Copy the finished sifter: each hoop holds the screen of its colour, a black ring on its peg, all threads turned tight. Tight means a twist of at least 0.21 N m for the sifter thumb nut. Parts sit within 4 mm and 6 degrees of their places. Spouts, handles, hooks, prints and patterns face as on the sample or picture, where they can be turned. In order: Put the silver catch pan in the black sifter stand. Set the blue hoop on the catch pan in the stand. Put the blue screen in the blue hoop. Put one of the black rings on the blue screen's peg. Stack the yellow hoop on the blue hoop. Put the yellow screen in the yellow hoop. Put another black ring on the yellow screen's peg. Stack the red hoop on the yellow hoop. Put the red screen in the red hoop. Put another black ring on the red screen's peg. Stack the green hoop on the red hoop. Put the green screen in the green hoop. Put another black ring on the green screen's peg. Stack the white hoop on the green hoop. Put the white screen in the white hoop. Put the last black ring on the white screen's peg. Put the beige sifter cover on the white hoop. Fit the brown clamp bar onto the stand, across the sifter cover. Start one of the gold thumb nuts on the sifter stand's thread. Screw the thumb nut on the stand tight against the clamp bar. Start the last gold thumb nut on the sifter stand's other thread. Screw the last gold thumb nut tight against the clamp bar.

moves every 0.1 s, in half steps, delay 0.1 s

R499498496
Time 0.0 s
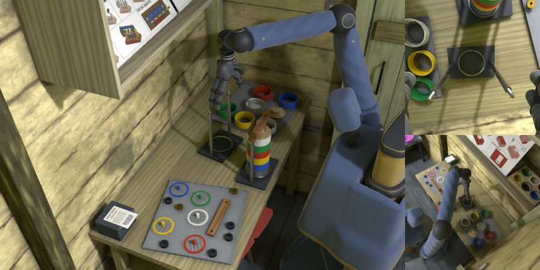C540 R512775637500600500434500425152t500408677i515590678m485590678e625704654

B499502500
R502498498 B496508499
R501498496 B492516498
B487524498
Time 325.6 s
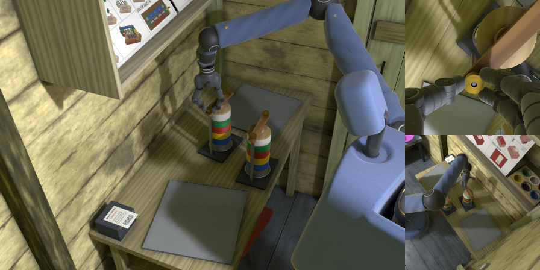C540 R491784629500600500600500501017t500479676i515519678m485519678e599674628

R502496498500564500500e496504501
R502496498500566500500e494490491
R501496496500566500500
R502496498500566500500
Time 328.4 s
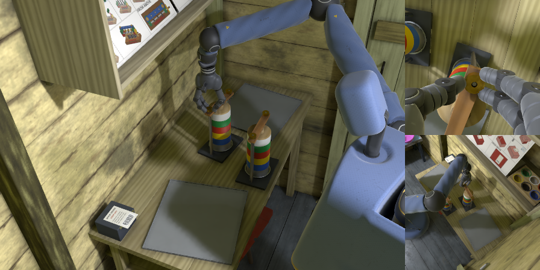C540 R492784629500600500408500539017t500479676i515519678m485519678e599676630

R499494496500562500500t500507498i500496499m500495499e496508503
R499496496500550500500t500502499i500499499m500498499
R499496496500536500500t500499500i500501500m500501500e496506503
R500496498500520500500t500498500i500502500m500502500
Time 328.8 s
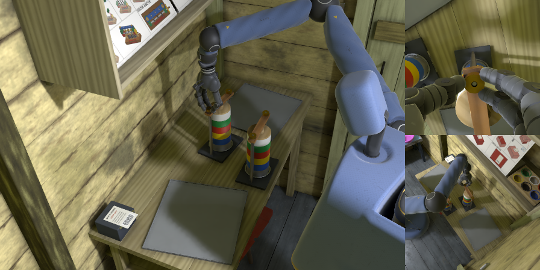C540 R492784628500600500435500576017t500479677i515519678m485519678e600678631

Rt500497500i500503500m500503500
R501496496t500496500i500505500m500505500
Rt500496500i500505500
hold
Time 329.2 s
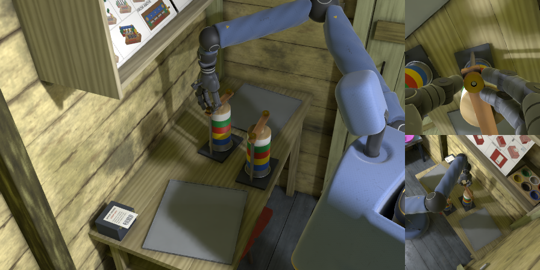C540 R492784628500600500442500581024t500476677i515522678m485522678e600677631

Rt500499500
R500498498500488500500
R500496498500466500500
R501494496500440500500e496474482
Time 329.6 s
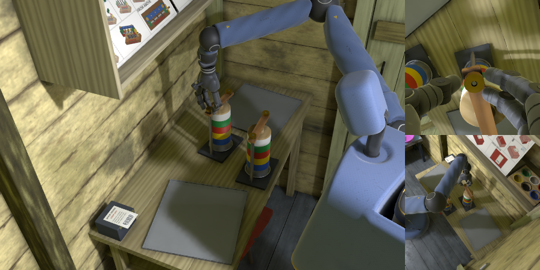C540 R492784628500600500439500579030t500473677i515526678m485525678e600677631

R501494496500418500500e495464475
R502494498500406500500
R500498500500402500500e494478483
R500498500502402500500
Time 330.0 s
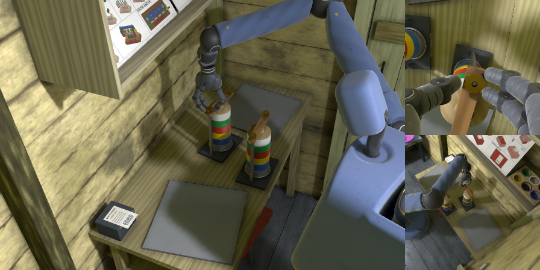C540 R492784628500600500405500532030t500473677i515526678m485525678e599671627

R500498498502402500500e494476479
R500496498500404500500
R500496498500404500500e491476477
R500498500500402500500
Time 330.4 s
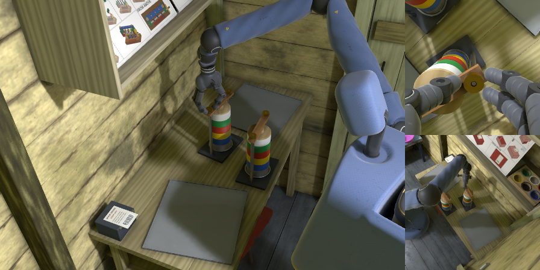C540 R492784629500600500409500458030t500473677i515526678m485525678e598665622

R500498498500402500500e489474474
R498498498500402502500
R497496496502402502500e486476470
R499496496502398500500
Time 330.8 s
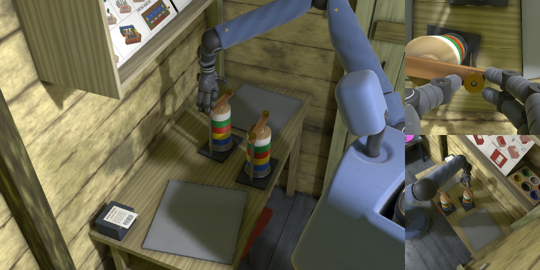C540 R492784629500600499463499407030t500473677i515526678m485525678e597658615

R497494496500398500500e481474465
R497496496500398500500
R497498496502398502500
R499498496500402502500e489490484
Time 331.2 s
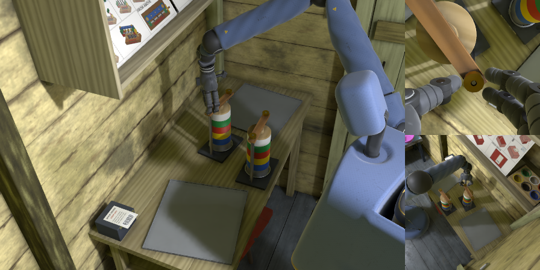C540 R492784629501600500540499408030t500473677i515526678m485525678e593651607

R499496496500406500500e493500495
R501498496500406500500e495506503
R499498494500406500500e495506503
R499496494502406500500e495506503
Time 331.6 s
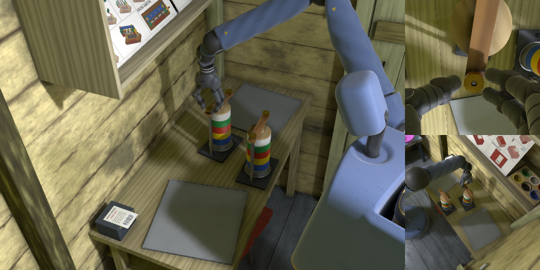C540 R491784629500600499591500459030t500473677i515526678m485525678e592649604

R501496494502408500500e496506503
R501498496500408500500e497504505
R501498496500406500500e497504505
R501498496500406500500e497506505
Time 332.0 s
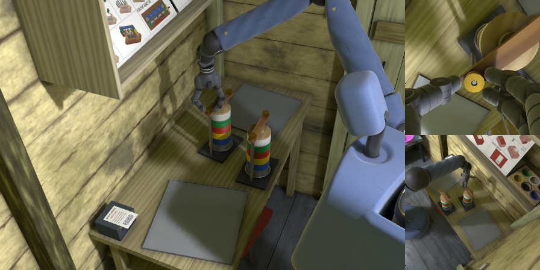C540 R491784629500600500595500530030t500473677i515526678m485525678e592649604

R501498496500406500500e497506505
R501498496500408500500e497506505
R501498496502408500500e497506505
R501500496502406500500e497506505
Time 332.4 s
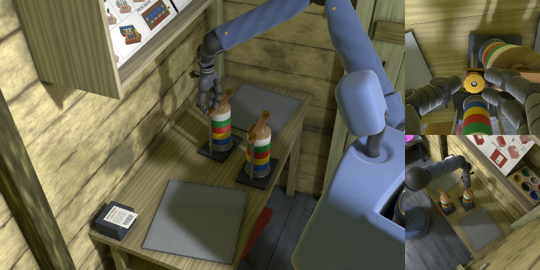C540 R492784628500600500551500586030t500473677i515526678m485525678e592649604

R501500496500414500500t500506500i500495500m500495500e497506505
R502498498500432500500e497506505
R502496498500456500500t500506500i500495500m500495500
R501496496500480500500t500501500i500494500m500499500
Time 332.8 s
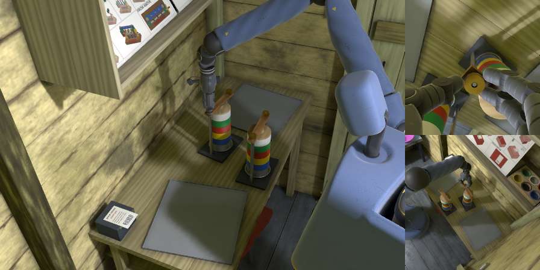C540 R492784628500600500491500600023t500477677i515523678m485522678e593649604

Ri500495500
R500498498t500503499i500499499m500497499
Rt500507498i500497498m500494498
R499498496500514500500e503522524
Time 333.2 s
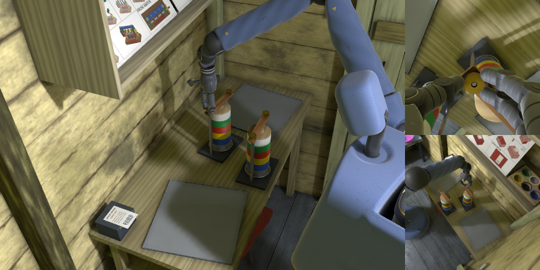C540 R492784628500600500482500598021t500477677i515520679m485522678e592648603

R499498496500536500500t500508497i500496498e513542553
R500496498500560500500t500508497i500495498m500493498e512550559
R500498498500584500500
R498496498500598500500t500510496i500494498m500492497
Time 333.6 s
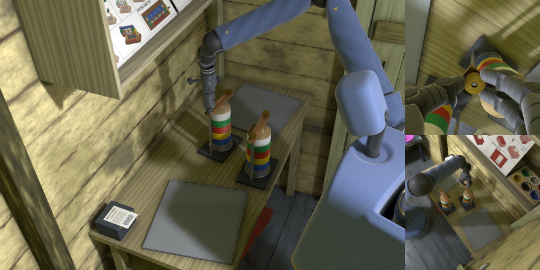C540 R492784628500600500508500600018t500479677i515519678m485521678e595655612

R498496498500600500500
R500496498500600500500m500493498
R500496498500598500500e499532525
R500496498500596500500
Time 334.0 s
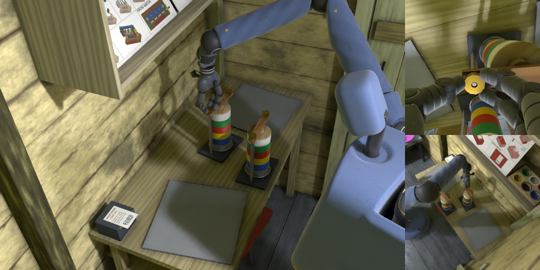C540 R491785628500600500575500566018t500479677i515519677m485520678e597663620

R500496498500598500500
R502498498500598500500
R502496498500598500500e496530521
R502496498500598500500
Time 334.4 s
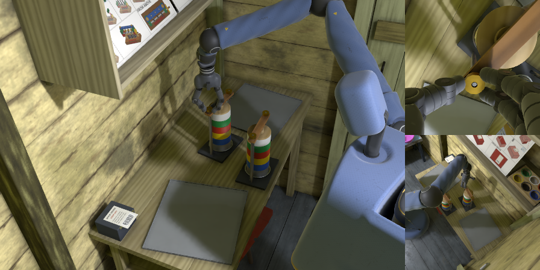C540 R491785629500600500600500497018t500479677i515519677m485520678e598670625

R502496498500598500500
R502496498500598500500e497530517
R502496498498598500500
R502496498498594500500
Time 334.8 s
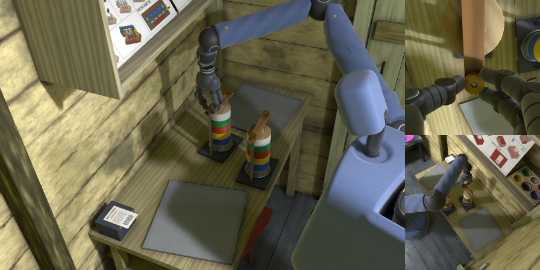C540 R491785629500600500570500429018t500479677i515519677m485520678e599675629

R502498498500594500500e497526515
R503496495500594498500
R501496496500594500500
R501498496500594500500e498524513
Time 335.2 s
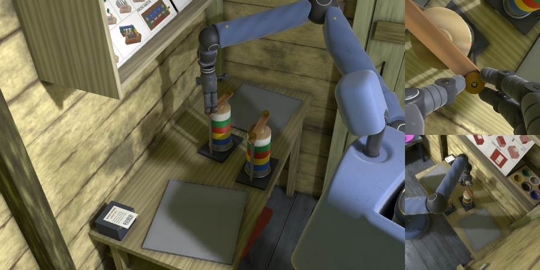C540 R492785629500600500505500400018t500479676i515519677m485520678e600681633

R503496495500594500500
R501496496500590500500
R501498496500588500500e496524511
R501496494500586500500e496502499
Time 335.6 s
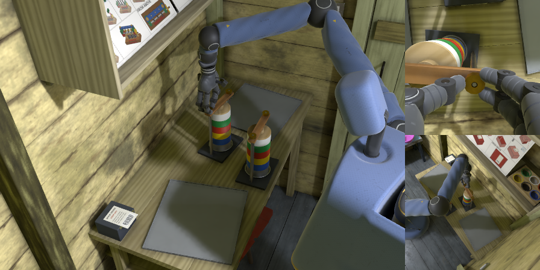C540 R492785629500600500438500422017t500479676i515519677m485520678e600686636

R501496494500586500500e497490495
R501496494500586500500
R499496496500586500500e497516507
R499496496498586500500e498504500
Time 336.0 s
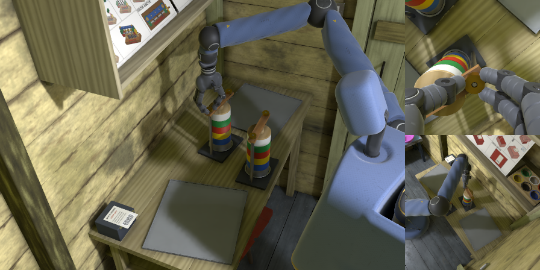C540 R492785629500600500403500477017t500479676i515519677m485520678e600686636

R499496494500588500500
R499496496500586500500e496504501
R499496496500584500500e499490494
R499496496500580500500t500505499i500497500m500496499e498482490
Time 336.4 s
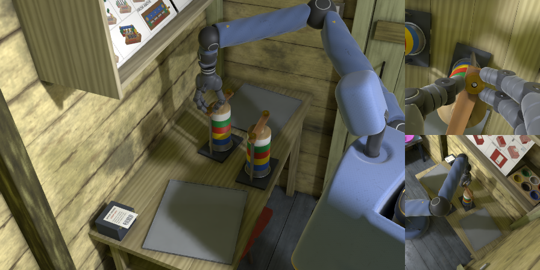C540 R492785629500600500409500542017t500479676i515519677m485520678e600686636

R499496496500566500500t500500501i500500501m500500501e497476486
R499496496500544500500t500499500i500502500m500502500e499476486
Rt500498499i500503499m500503499
R500498498500504502500t500496499i500504499m500504499
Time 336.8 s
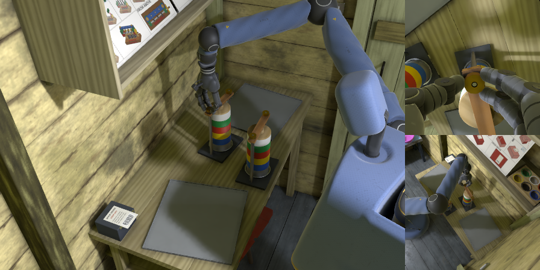C540 R492785628500600500440500580020t500478677i515520678m485521679e599681633

Ri500504500
Ri500502500m500503500
R501496496500486500500i500502500e494486491
R501494496500464500500t500499500
